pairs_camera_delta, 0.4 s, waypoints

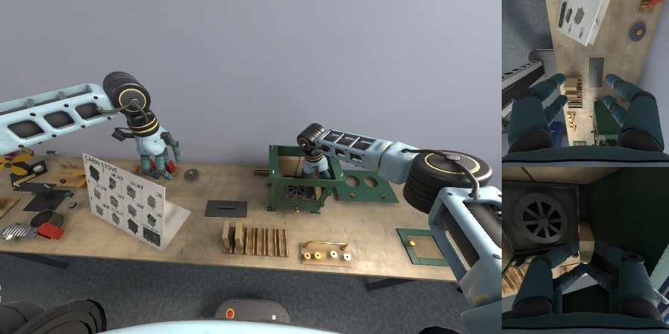R 258 52 706, 32 65 69, 94 -17 -28, 13, tips 19 -13 130, 19 16 131, -19 5 128, -19 -4 127. L -244 -3 524, 0 64 77, 6 -76 64, 55, tips 18 36 131, 19 -35 131, -19 -36 131, -19 36 131. Base. Camera 786, 0 -64 -77

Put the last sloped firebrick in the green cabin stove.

R: position x=+0 y=+2 z=+2 rotation rx=+0.2 ry=+0.1 rz=-0.1 grip=-13 thumb thumb_x=+0 thumb_y=+26 thumb_z=-14 index index_x=+0 index_y=-42 index_z=-31 middle middle_x=+0 middle_y=-30 middle_z=-24 ring ring_x=+0 ring_y=+30 ring_z=-24 | L: position x=+0 y=+0 z=+0 rotation rx=+0.1 ry=+0.0 rz=+0.0 grip=-1 thumb thumb_x=+0 thumb_y=+0 thumb_z=+0 index index_x=+0 index_y=+0 index_z=+0 middle middle_x=+0 middle_y=+0 middle_z=+0 ring ring_x=+0 ring_y=+0 ring_z=+0 | base forward=+0 left=+0 turn_left=+0.0
